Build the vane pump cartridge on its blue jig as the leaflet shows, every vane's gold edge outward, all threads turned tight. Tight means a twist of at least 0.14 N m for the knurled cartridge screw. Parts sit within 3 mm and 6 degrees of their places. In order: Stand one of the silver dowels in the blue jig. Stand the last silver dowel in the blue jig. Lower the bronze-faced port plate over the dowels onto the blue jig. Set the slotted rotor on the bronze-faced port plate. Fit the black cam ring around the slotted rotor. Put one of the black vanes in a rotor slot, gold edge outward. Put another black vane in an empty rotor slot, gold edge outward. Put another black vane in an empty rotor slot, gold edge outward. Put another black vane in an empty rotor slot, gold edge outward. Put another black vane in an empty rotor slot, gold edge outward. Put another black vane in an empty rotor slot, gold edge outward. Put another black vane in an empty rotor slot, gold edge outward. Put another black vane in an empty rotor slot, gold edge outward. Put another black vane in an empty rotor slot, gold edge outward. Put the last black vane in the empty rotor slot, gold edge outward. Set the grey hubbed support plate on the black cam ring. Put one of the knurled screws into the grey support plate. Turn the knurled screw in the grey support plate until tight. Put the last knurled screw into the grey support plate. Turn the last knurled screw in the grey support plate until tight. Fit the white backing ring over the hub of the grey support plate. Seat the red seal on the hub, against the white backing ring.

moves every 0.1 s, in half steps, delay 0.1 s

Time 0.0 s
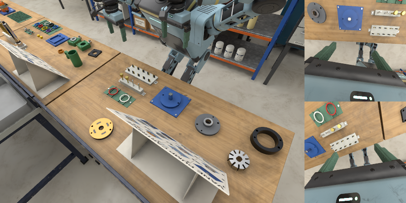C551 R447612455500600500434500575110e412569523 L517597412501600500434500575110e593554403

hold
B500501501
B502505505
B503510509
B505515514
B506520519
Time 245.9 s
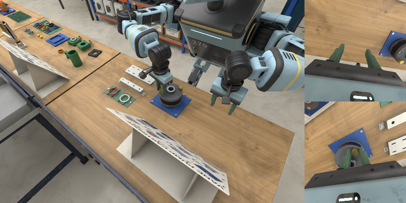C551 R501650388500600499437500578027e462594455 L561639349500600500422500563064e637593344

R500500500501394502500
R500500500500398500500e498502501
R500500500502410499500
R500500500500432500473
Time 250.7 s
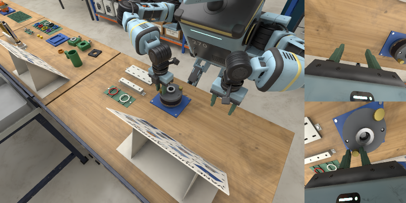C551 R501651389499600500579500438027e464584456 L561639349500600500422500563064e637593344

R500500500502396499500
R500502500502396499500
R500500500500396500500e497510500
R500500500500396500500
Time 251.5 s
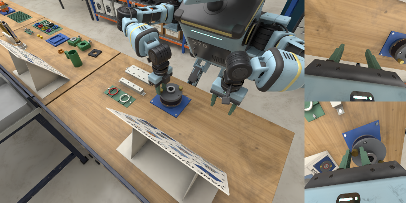C551 R501651389500600500562500578027e462591456 L561639349500600500422500563064e637594344

R500500500500396500500
R500502500501396502500
R500500500501396502500e500508497
R500500500500396500500
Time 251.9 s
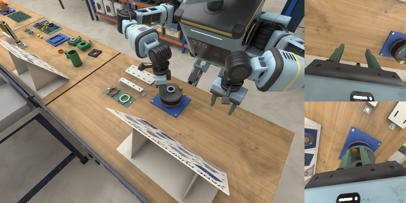C551 R501651389500600500499500600027e462593456 L561639349500600500422500563064e637594344

R500500500502396499500
R500500500503396500500e502508496
R500500500501398502500
R500500500500410500500
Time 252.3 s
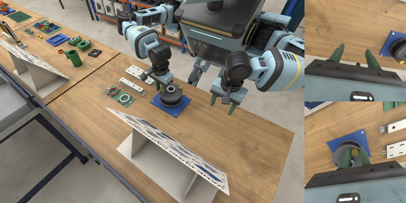C551 R501651389500600500423500563027e462595455 L561639349500600500422500563064e637593344

R500500500500434500473
R500500500500488500500
R500500500500542500500e502492499
R500500500500578500500
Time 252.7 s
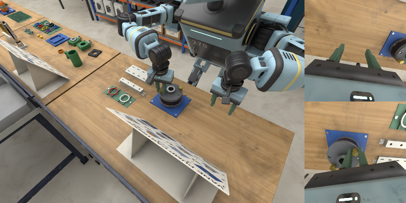C551 R501651388500600500408500539018e461596455 L561639349500600500422500563064e637593344

R500500500500596500500
R500500500500604500500e503488500
R500500500500604500500
R498500501498604501500
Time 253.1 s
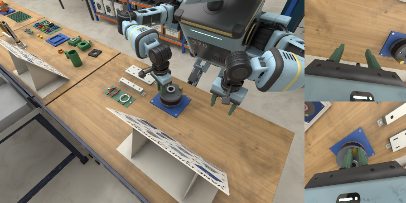C551 R501651388500600500456500590018e462594455 L561639349500600500422500563064e637594344

R498500501498604501500
R498500501500604500500e503486500
R498500501499604498500
R498502501498604501500
